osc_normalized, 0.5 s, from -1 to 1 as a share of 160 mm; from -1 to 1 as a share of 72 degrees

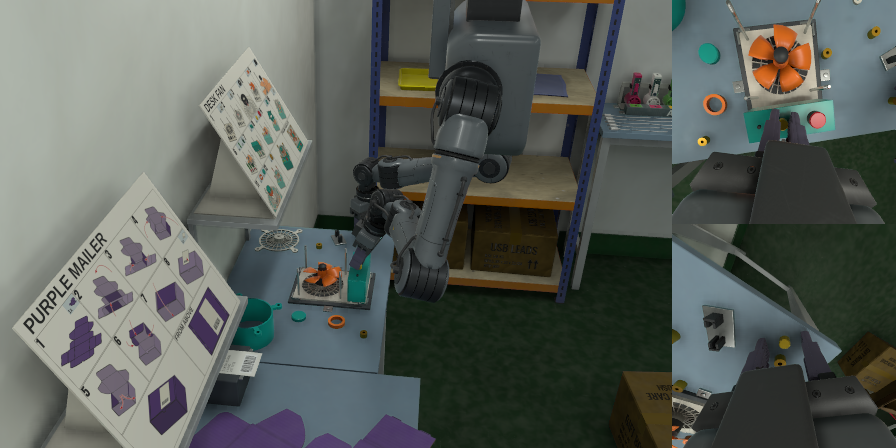R 285 -293 17, 0 0 -100, -71 -71 0, 47. L 278 -2 105, 36 -11 -93, -30 -95 -1, 15. Base. Camera 101 1527 1134, 13 -85 -51, -99 -15 0

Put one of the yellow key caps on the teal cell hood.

[0.003, -0.001, -0.014, 0.000, 0.000, 0.000, 0.35, 0.000, 0.000, -0.022, 0.000, 0.000, 0.000, 0.80, 0.000, 0.000, 0.000]
